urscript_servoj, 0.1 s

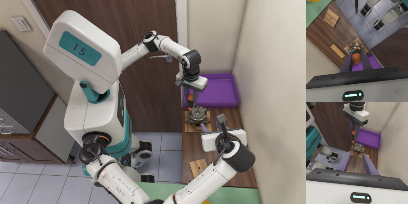R joints 90 50 -57 76 -54 94 -52, 505 -183 323, -1 77 -63, 100 1 0, 50. L joints 112 11 -90 75 -70 100 -64, 473 22 238, 0 0 -100, -77 64 1, 29. Torso joints 280. Base. Camera 347 -581 970, -6 66 -75, 99 -8 -15
servoj([1.5654, 0.8714, -0.9992, 1.3279, -0.9341, 1.6425, -0.9016]) # right
rq_move(156) # right
servoj([1.9607, 0.1970, -1.5775, 1.3147, -1.2136, 1.7370, -1.1145]) # left
rq_move(198) # left
set_torso([0.280])
set_base([0.000, 0.000, 0.0000])

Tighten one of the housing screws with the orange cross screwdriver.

servoj([1.5653, 0.8706, -0.9996, 1.3264, -0.9339, 1.6432, -0.9011]) # right
servoj([1.9858, 0.2008, -1.6163, 1.3174, -1.1805, 1.7115, -0.6457]) # left
rq_move(255) # left
